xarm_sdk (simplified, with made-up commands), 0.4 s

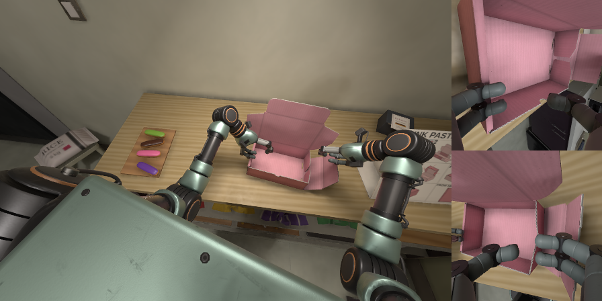R 579 -169 162, 28 45 -85, 25 -89 -39, 17, tips 0 -17 127, 12 17 128, -12 17 128. L 529 52 104, 10 -66 -74, 8 -74 67, 47, tips 0 33 129, 12 -32 131, -12 -31 131. Base. Camera 113 28 697, 52 23 -82, 41 -91 0
right.set_servo_cartesian([578.6, -169.4, 161.9, -155.4, -20.9, 6.4])
right.set_gripper_position(117)
right.move_thumb(0.0, -17.2, 127.0)
right.move_index(11.5, 17.3, 128.3)
right.move_middle(-11.5, 17.2, 128.2)
left.set_servo_cartesian([528.9, 51.8, 104.0, 137.9, -0.9, 7.2])
left.set_gripper_position(319)
left.move_thumb(0.0, 32.7, 129.4)
left.move_index(11.5, -32.3, 131.2)
left.move_middle(-11.5, -31.4, 131.3)
base.move(0.0, 0.0, 0.0)

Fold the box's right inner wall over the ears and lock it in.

right.set_servo_cartesian([582.3, -181.2, 168.0, -157.8, -22.1, 6.3])
right.set_gripper_position(132)
right.move_thumb(0.0, -19.3, 128.8)
right.move_index(11.5, 18.2, 130.3)
right.move_middle(-11.5, 17.8, 130.2)
left.set_servo_cartesian([526.6, 51.1, 86.5, 136.0, 0.2, 6.9])
left.set_gripper_position(410)
left.move_index(11.5, -42.3, 134.2)
left.move_middle(-11.5, -48.4, 133.3)
base.move(-0.1, 0.0, 0.0)
